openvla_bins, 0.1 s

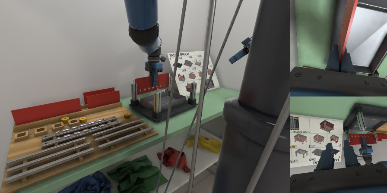R 452 -189 819, -62 54 57, -49 31 -82, 26. L 47 -73 904, 0 94 35, 62 27 -74, 7. Base. Camera 362, 0 -94 -35

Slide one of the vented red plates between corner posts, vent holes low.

128 128 128 128 128 128 72 128 133 129 128 128 128 0 128 128 128
